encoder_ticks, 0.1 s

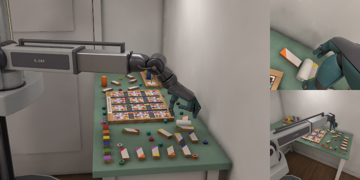R joints 5 91 181 5 -54 -8, 818 -38 60, 0 0 -100, 100 3 0, 70, tips 15 5 122, 24 90 123, 6 90 123, -9 31 78, -18 32 70. Torso joints 550. Base. Camera 814 -1173 557, -16 93 -34, 99 17 0
2103,3082,181,2102,1429,1957,70,15,5,122,24,90,123,6,90,123,-9,31,78,-18,32,70,550,0,0,2048

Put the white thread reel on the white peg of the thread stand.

2104,3074,182,2103,1437,1956,69,15,5,122,24,90,122,6,90,123,-9,31,78,-18,32,71,550,0,0,2048
